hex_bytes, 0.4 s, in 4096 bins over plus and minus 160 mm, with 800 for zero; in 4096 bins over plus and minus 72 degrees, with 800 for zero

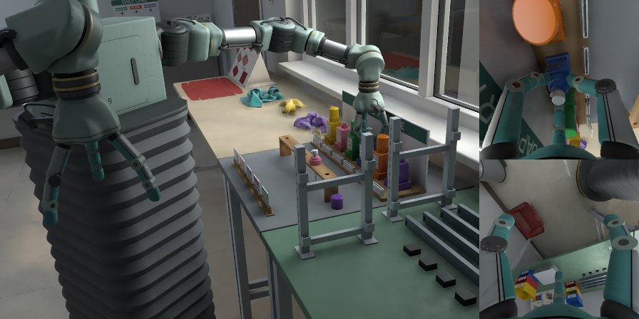R -232 287 631, 0 100 0, 65 0 76, 142, tips 0 -82 147, 71 41 147, -71 41 147. L 356 522 1398, 1 100 0, -85 0 -53, 28, tips 0 21 145, 19 -11 145, -19 -11 145. Base. Camera 620, -3 37 93, 100 9 0

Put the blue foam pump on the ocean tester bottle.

7FA8068018008008000008008008008008008008008008007F78116057FB8007BFC4680090086792D74D8936CE74C8A3800800800
